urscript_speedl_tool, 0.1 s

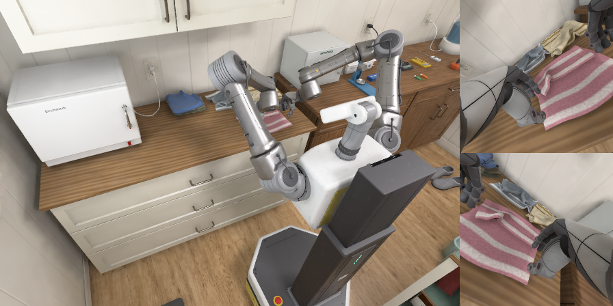R 318 850 1164, -3 100 6, -42 -7 90, 36, tips 14 25 134, 25 76 135, 7 77 135, -11 77 131. L 150 851 1080, -2 100 5, 42 6 -90, 43, tips 14 -21 134, 25 -80 135, 6 -81 135, -11 -80 131. Base. Camera 1375, 2 71 71, 100 -3 0

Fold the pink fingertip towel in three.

speedl(in_tool([-0.010, -0.085, 0.032, -0.03, -0.03, 0.00]), a=5) # right
rq_move(167) # right
set_thumb([0.000, 0.000, 0.000]) # right
set_index([0.000, 0.000, 0.000]) # right
set_middle([0.000, 0.000, 0.000]) # right
set_ring([0.000, 0.000, 0.000]) # right
speedl(in_tool([-0.005, 0.060, 0.034, 0.04, 0.01, 0.04]), a=5) # left
rq_move(149) # left
set_thumb([0.000, 0.000, 0.000]) # left
set_index([0.000, 0.000, 0.000]) # left
set_middle([0.000, 0.000, 0.000]) # left
set_ring([0.000, 0.000, 0.000]) # left
set_base([0.000, 0.000, 0.00])
